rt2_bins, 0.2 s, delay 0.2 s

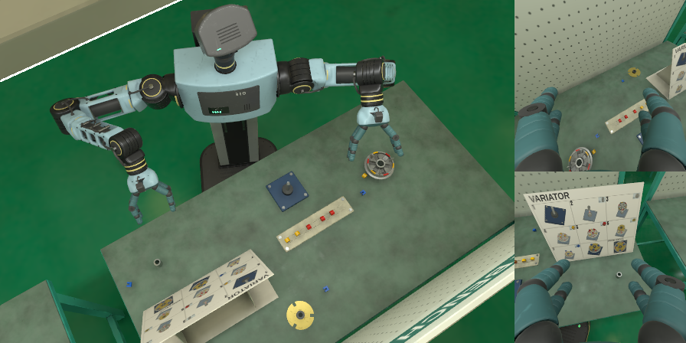R 462 -252 318, 68 18 -71, 25 -97 0, 83, tips 19 -49 131, 19 50 131, -19 50 131, -19 -51 131. L 406 388 422, 79 2 -62, -7 -99 -12, 112, tips 19 66 131, 19 -66 131, -19 -66 131, -19 66 131. Base. Camera 866 18 1463, -39 3 -92, 12 99 -2

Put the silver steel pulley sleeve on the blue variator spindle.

0 145 116 94 128 128 128 138 128 133 128 128 123 128 128 123 128 128 133 128 128 128 128 128 128 128 0 128 128 128 128 128 128 128 128 128 128 128 128 128 128 128
